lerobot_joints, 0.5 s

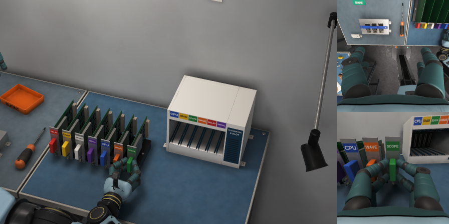R joints 21 53 -64 106 119 54 25, 561 -229 945, 100 0 0, 0 -100 -3, 11, tips 19 -14 131, 19 14 131, -19 13 131, -19 -14 131. L joints 140 25 -127 67 -46 99 -59, 516 197 1267, 0 0 -100, 0 -100 0, 112, tips 19 66 131, 19 -66 131, -19 -66 131, -19 66 131. Torso joints 743. Base. Camera -525 -669 2197, 72 21 -66, 30 -95 2
{"right_j1.pos": 21.3, "right_j2.pos": 52.8, "right_j3.pos": -63.6, "right_j4.pos": 106.5, "right_j5.pos": 119.1, "right_j6.pos": 54.3, "right_j7.pos": 25.3, "right_grip.pos": 10, "right_thumb_x.pos": 18.6, "right_thumb_y.pos": -14.0, "right_thumb_z.pos": 131.2, "right_index_x.pos": 18.6, "right_index_y.pos": 13.6, "right_index_z.pos": 130.9, "right_middle_x.pos": -18.6, "right_middle_y.pos": 13.3, "right_middle_z.pos": 131.0, "right_ring_x.pos": -18.6, "right_ring_y.pos": -13.7, "right_ring_z.pos": 131.4, "left_j1.pos": 140.4, "left_j2.pos": 24.7, "left_j3.pos": -126.8, "left_j4.pos": 66.5, "left_j5.pos": -45.5, "left_j6.pos": 99.5, "left_j7.pos": -59.5, "left_grip.pos": 100, "left_thumb_x.pos": 18.6, "left_thumb_y.pos": 66.1, "left_thumb_z.pos": 131.0, "left_index_x.pos": 18.6, "left_index_y.pos": -66.1, "left_index_z.pos": 131.0, "left_middle_x.pos": -18.6, "left_middle_y.pos": -66.1, "left_middle_z.pos": 131.0, "left_ring_x.pos": -18.6, "left_ring_y.pos": 66.1, "left_ring_z.pos": 131.0, "t1.pos": 742.9, "forward.pos": 0.0, "left.pos": 0.0, "turn_left.pos": 0.0}

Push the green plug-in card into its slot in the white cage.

{"right_j1.pos": 21.5, "right_j2.pos": 55.7, "right_j3.pos": -64.5, "right_j4.pos": 111.1, "right_j5.pos": 121.0, "right_j6.pos": 56.4, "right_j7.pos": 23.9, "right_grip.pos": 0, "right_thumb_x.pos": 18.6, "right_thumb_y.pos": 26.5, "right_thumb_z.pos": 99.7, "right_index_x.pos": 18.6, "right_index_y.pos": -36.5, "right_index_z.pos": 78.4, "right_middle_x.pos": -18.6, "right_middle_y.pos": -36.8, "right_middle_z.pos": 78.5, "right_ring_x.pos": -18.6, "right_ring_y.pos": 37.2, "right_ring_z.pos": 78.1, "left_j1.pos": 140.5, "left_j2.pos": 24.9, "left_j3.pos": -126.8, "left_j4.pos": 66.9, "left_j5.pos": -45.5, "left_j6.pos": 99.4, "left_j7.pos": -59.3, "left_grip.pos": 100, "left_thumb_x.pos": 18.6, "left_thumb_y.pos": 66.1, "left_thumb_z.pos": 131.0, "left_index_x.pos": 18.6, "left_index_y.pos": -66.1, "left_index_z.pos": 131.0, "left_middle_x.pos": -18.6, "left_middle_y.pos": -66.1, "left_middle_z.pos": 131.0, "left_ring_x.pos": -18.6, "left_ring_y.pos": 66.1, "left_ring_z.pos": 131.0, "t1.pos": 743.4, "forward.pos": 0.0, "left.pos": 0.0, "turn_left.pos": 0.0}
